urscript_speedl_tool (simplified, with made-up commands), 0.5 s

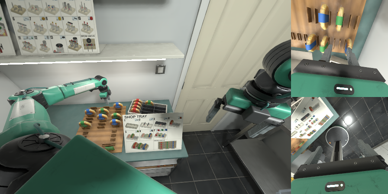R 272 285 171, 0 100 0, 90 0 -44, 110. L -330 621 611, 0 100 -1, -3 1 100, 44. Base. Head 26 43. Camera 809, 0 68 73, 100 0 0

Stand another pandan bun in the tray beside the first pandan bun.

right: speedl(in_tool([0.000, 0.000, 0.000, 0.00, 0.00, 0.00]), a=5)
right: rq_move(0)
left: speedl(in_tool([0.128, -0.022, 0.076, 0.00, -0.01, -0.06]), a=5)
left: rq_move(153)
set_base([0.000, 0.000, 0.000])
set_head([0.00, 0.00])
